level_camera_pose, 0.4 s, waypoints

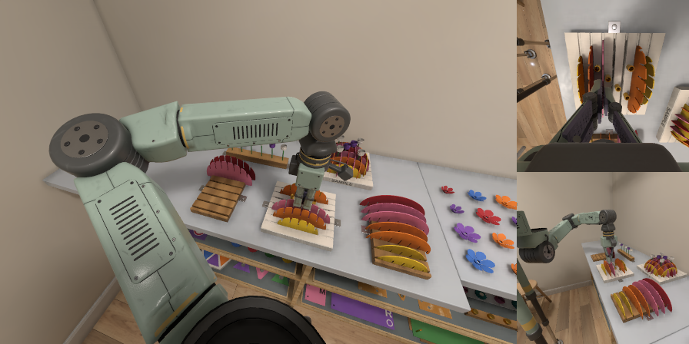R 118 426 329, 0 100 0, 30 0 95, 1. Base. Camera 514, 0 70 72, 100 0 0
R529607332500600500530500595001 B500500500

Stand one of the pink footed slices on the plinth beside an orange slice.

R529603332501600500530500595016 B499499500
